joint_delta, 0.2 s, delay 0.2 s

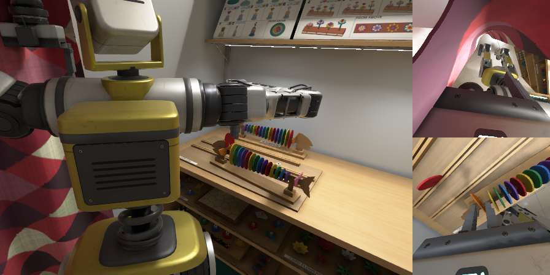R joints 72 74 -73 104 -95 92 105, 409 -380 166, 0 0 -100, -97 -25 0, 20. L joints 17 133 37 130 157 -95 52, 186 212 433, 0 0 -100, 0 -100 0, 110. Torso joints 441. Base. Camera -441 -54 520, 90 -21 -38, -21 -98 3

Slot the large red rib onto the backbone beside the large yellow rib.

R549323476181467500765500 L500501501497501497499500 T498 B500500500
